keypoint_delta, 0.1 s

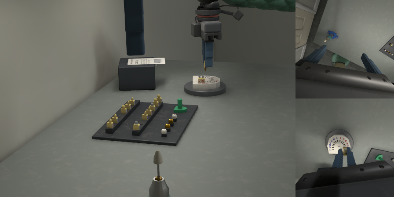R 159 344 1371, 0 100 -1, 16 -1 -99, 13. L -19 119 627, 0 100 0, -1 0 100, 110. Base. Camera 437, -1 31 95, 100 4 0

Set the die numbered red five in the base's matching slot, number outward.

R503515500503499488498499514 L501500499499499500499499500 B500500500
